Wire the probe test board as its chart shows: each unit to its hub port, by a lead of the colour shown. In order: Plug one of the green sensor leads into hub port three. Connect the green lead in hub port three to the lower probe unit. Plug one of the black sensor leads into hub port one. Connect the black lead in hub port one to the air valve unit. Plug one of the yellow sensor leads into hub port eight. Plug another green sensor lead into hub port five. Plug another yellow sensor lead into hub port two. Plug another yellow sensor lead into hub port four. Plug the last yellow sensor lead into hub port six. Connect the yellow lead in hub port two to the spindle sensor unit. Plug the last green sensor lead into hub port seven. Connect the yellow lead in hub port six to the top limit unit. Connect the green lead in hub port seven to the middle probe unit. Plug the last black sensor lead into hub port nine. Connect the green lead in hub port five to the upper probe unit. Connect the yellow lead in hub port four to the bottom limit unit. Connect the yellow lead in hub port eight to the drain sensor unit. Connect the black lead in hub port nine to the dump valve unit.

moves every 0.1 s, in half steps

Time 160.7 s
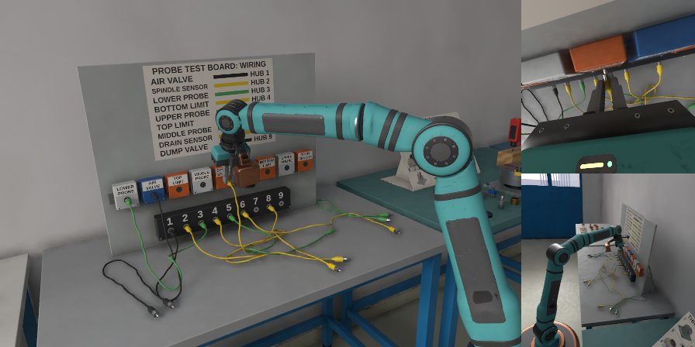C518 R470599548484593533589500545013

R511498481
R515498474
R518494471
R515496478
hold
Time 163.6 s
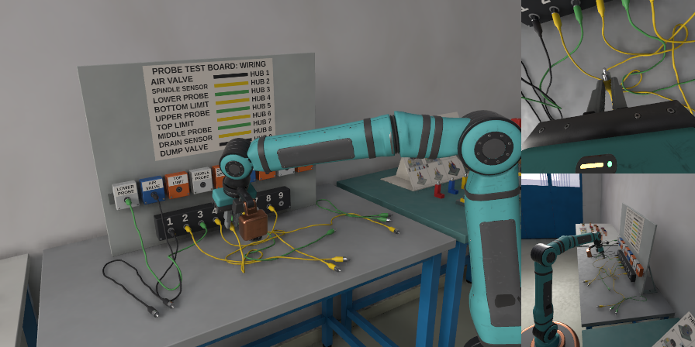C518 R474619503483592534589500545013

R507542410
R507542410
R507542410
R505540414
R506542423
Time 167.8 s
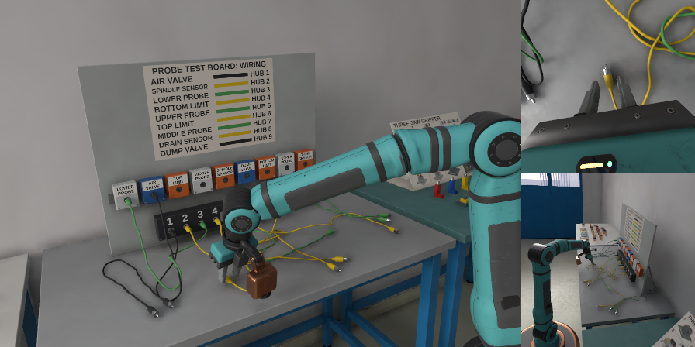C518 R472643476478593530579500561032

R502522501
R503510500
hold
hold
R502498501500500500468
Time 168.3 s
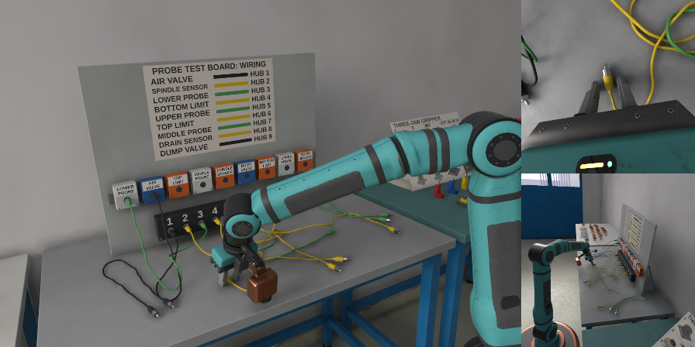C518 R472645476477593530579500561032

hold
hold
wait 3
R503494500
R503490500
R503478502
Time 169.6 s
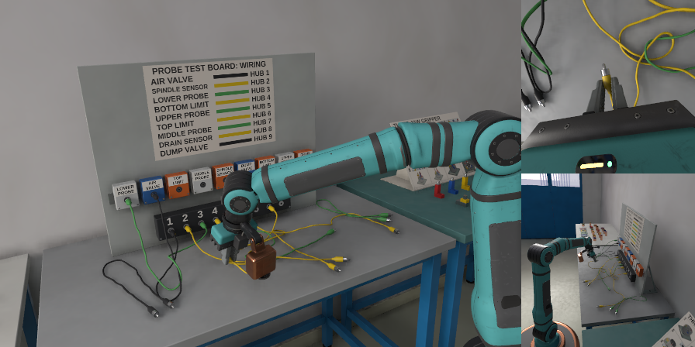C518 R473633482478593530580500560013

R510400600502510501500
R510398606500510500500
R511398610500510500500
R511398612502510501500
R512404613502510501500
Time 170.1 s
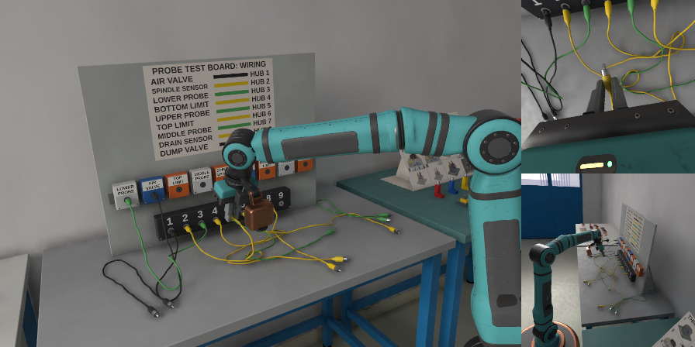C518 R474612504480593531584500554013

R510414616502510501500
R507432622503512499500
R505452625503512499500
R499476618503510499500
R495492604502508501500
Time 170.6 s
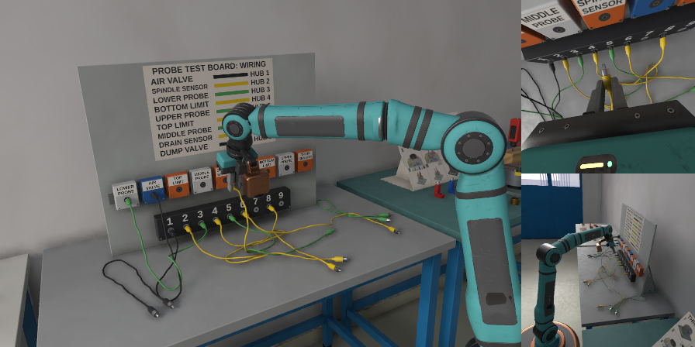C518 R475599531483593533588500547013

R491504580
R490508556
R493506532
R497502516
R499498506
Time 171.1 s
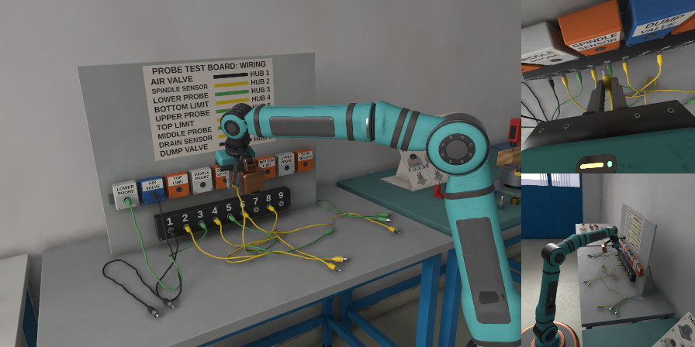C518 R473601541483593534589500545013

hold
hold
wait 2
R500498504
R495496511
R491496518
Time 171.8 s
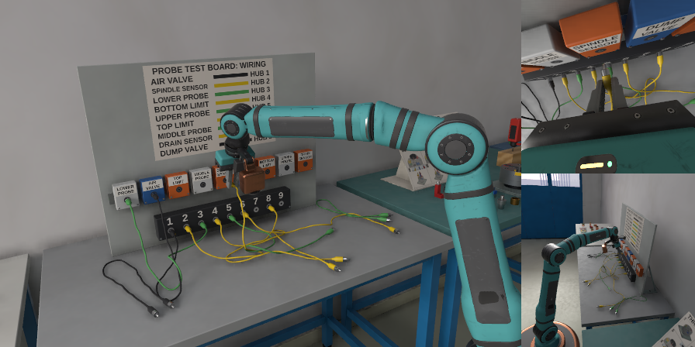C518 R473601542483593534589500545013

R489498523
R491498524
R491498523
R496496518500500500500
R497496512
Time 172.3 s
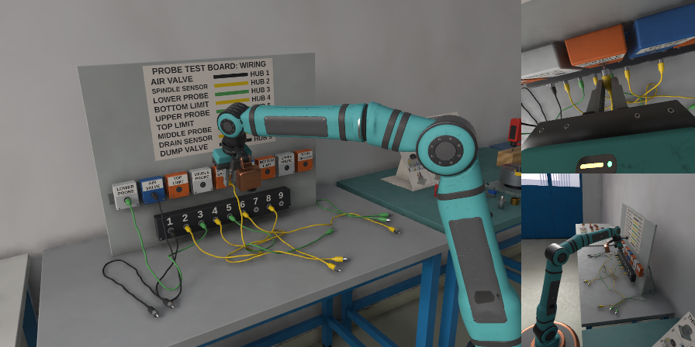C518 R470601546483593533589500545013

hold
R497498505
hold
hold
hold
R497498505
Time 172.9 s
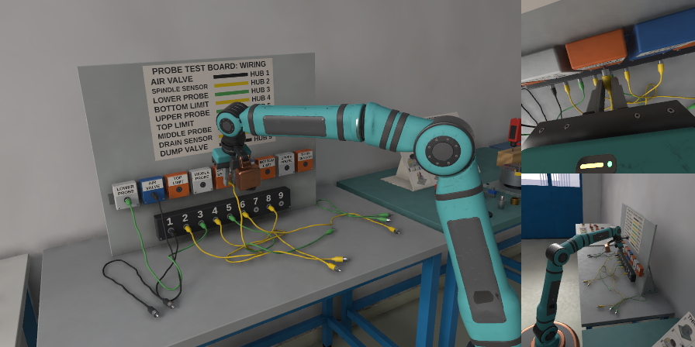C518 R470601547484593533589500545013

R496498509
R494498513
R492498516
hold
hold
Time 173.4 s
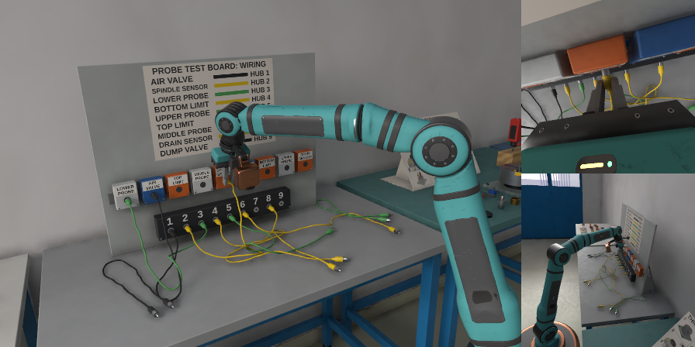C518 R469601548484593532589499545013

hold
R499498502
R501498498
R502498496
hold
hold
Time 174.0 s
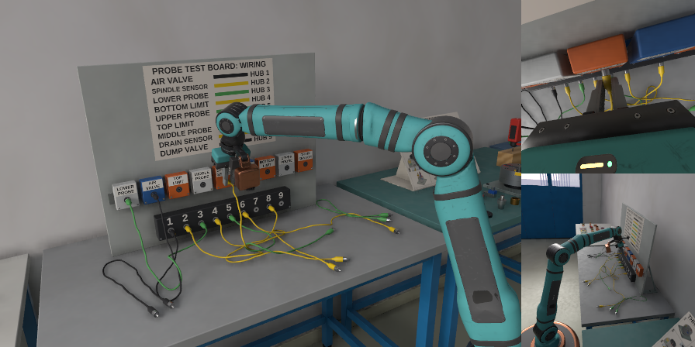C518 R469601548483593533589500545013

R503498499500500500520
R502498501
hold
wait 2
R503498499
hold
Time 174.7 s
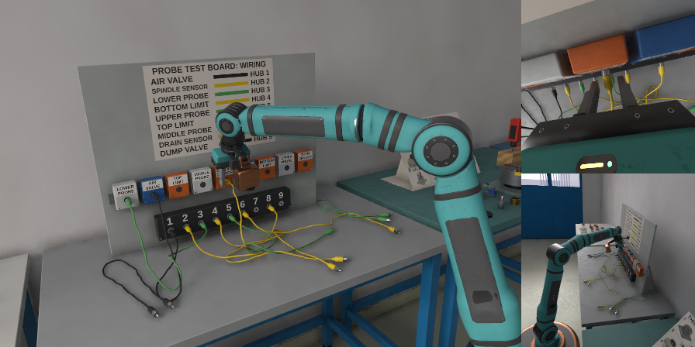C518 R469601548483593533589500545033

hold
R503496499
R504494497
R507488490
R513482482
R523474466
R531468453499502502500
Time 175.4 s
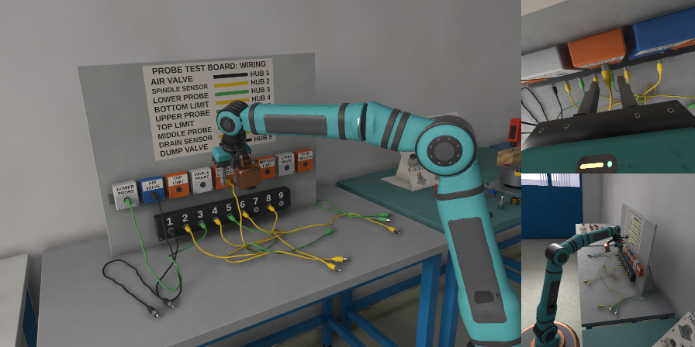C518 R471599546483593533589500545033

R550466437499508502500
R566470425500516500500
R587480421500526500500
R601490422500536500500
R617496436502548501500
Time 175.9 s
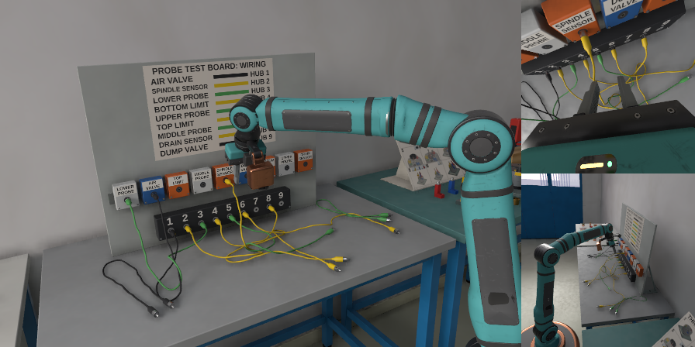C518 R485594531487593536594500533033

R627500453502560501500
R637502478502572500500
R644502498500582498500
R650502512500590498500
R652502520502596498500
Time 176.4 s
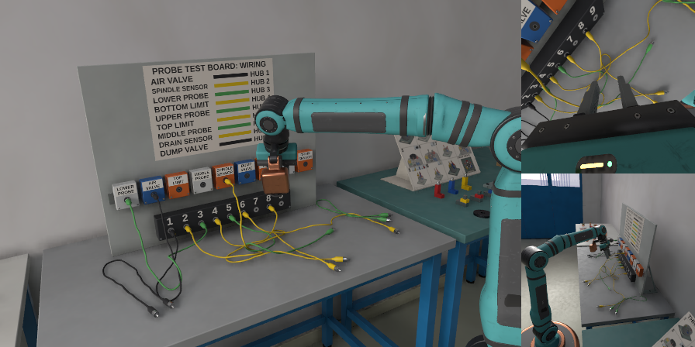C518 R513595526507592538598500482033

R652502523502598498500
R651504522503598497500
R650504521503598496500
R649504519502598496500
R650502518500598497500
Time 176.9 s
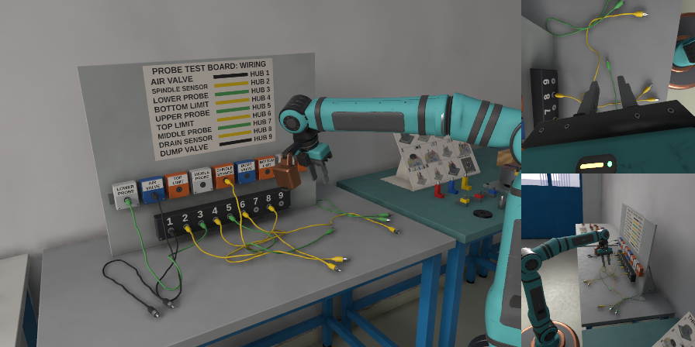C518 R544596531532591526563500422033

R648502517501598496500
R646502517500596496500
R644502514500596496500
R640506515499596496500
R635510515500594496500
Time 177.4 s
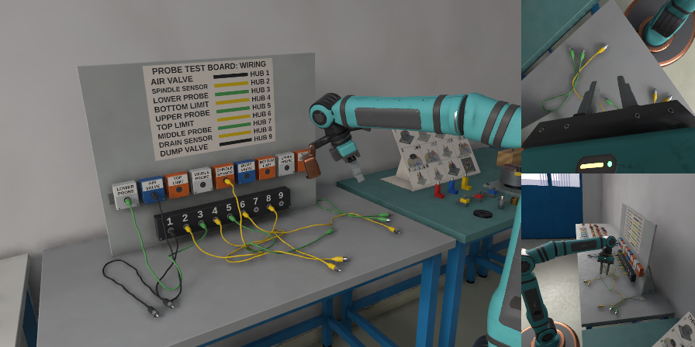C518 R574597534542591498497500400033

R623524521500588496500
R608540527499580496500
R579560547499568496500
R552574566499558498500
R525578588499548498500
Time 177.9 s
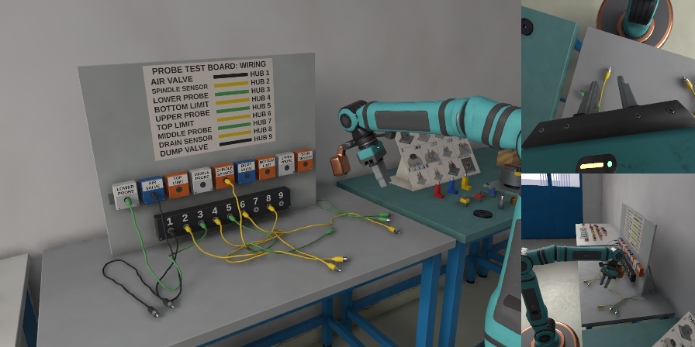C518 R594605540537590476447500415033

R510578602499540498500
R498574609499536498500
R495568607500532500500
R493556592500526500500
R496544573501520498500
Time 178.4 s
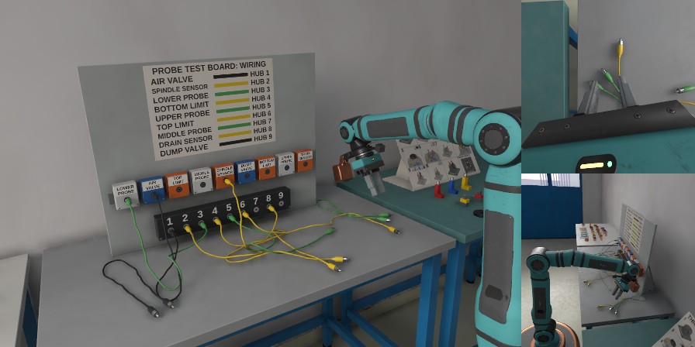C518 R595622563529589464423499436033

R497528546503514500500
R499514524
hold
R499500502500500500500
hold
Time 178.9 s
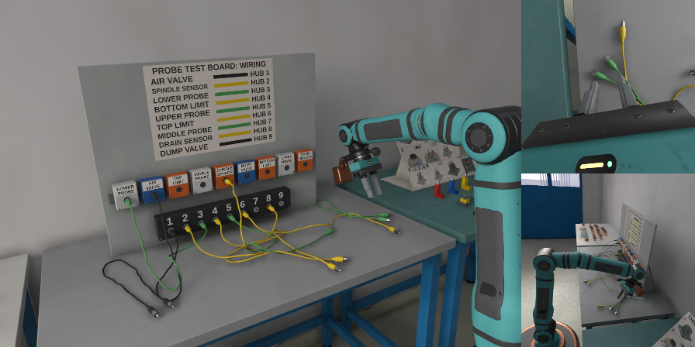C518 R595626570527589463420500441033

hold
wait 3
R501496496
R499496494
hold
hold
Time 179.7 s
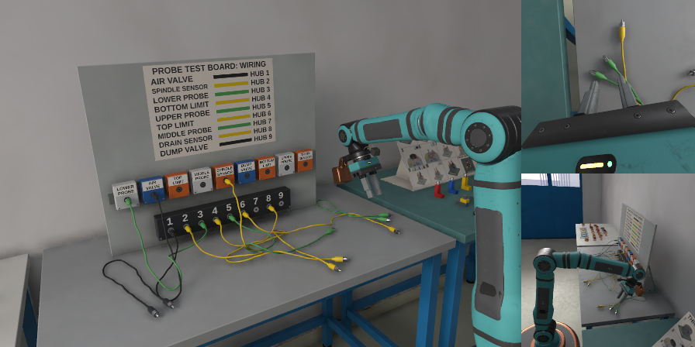C518 R594626569527589463420500440033

hold
R503502492500494500500
R506510487500486500497
R511522478502472501500
R513532470502458501500
R516540464502448501500
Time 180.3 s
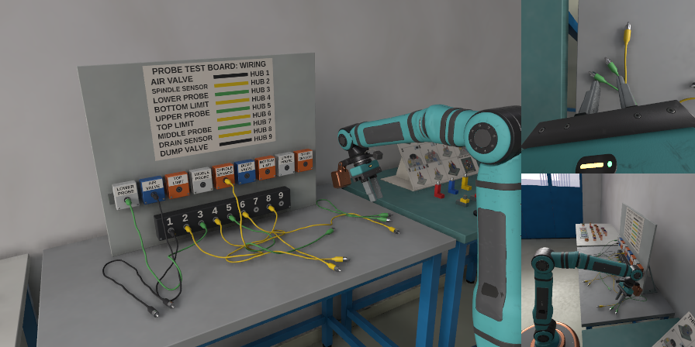C518 R596629567531589467428500430030

R517546461500444500496
R516548464501448499500
R513548467502454499500
R511544476500468500500
R507540484500480500500
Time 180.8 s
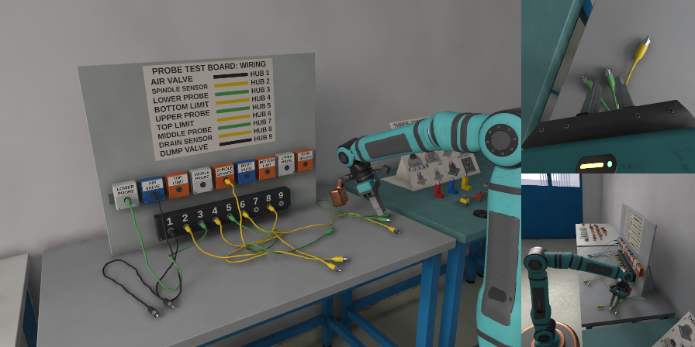C518 R598639560541589480456500410026

R503532492
R500522496
R501510497
R501504497501500502474
hold
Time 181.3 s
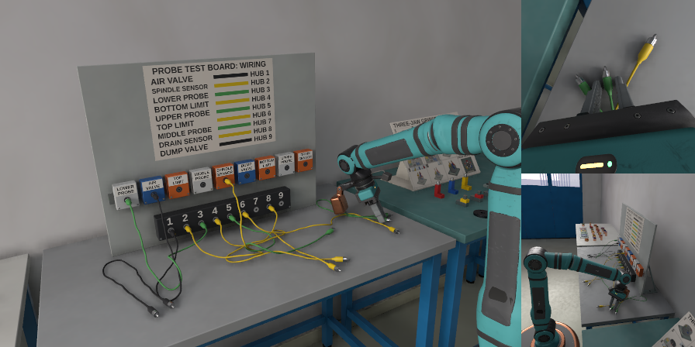C518 R599645559542589482461500408016

hold
R499498498500500500500
hold
hold
hold
